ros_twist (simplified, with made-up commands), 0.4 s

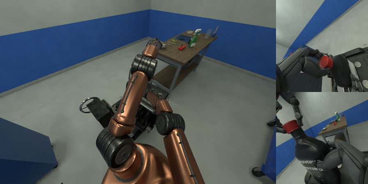R 498 488 1061, 0 97 -25, 100 0 -1, 48, tips 13 13 105, 18 73 105, 4 74 105, -10 74 102. L 496 516 1173, -4 5 -100, 56 -82 -6, 30, tips 13 -18 104, 21 -62 106, 5 -59 105, -8 -36 47. Camera 34 55 1604, 46 46 -75, 71 -71 0

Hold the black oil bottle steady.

right_twist: {linear: {x: 0.000, y: 0.000, z: 0.000}, angular: {x: 0.00, y: 0.00, z: 0.00}}
right_gripper: {position: 0.034}
right_thumb: {thumb_x: 0.000, thumb_y: 0.000, thumb_z: 0.000}
right_index: {index_x: 0.000, index_y: 0.000, index_z: 0.000}
right_middle: {middle_x: 0.000, middle_y: 0.000, middle_z: 0.000}
right_ring: {ring_x: 0.000, ring_y: 0.000, ring_z: 0.000}
left_twist: {linear: {x: 0.000, y: -0.001, z: -0.009}, angular: {x: 0.00, y: 0.00, z: 0.00}}
left_gripper: {position: 0.015}
left_thumb: {thumb_x: 0.006, thumb_y: -0.026, thumb_z: -0.021}
left_index: {index_x: -0.001, index_y: 0.014, index_z: -0.006}
left_middle: {middle_x: -0.001, middle_y: 0.015, middle_z: -0.010}
left_ring: {ring_x: 0.000, ring_y: 0.000, ring_z: 0.000}
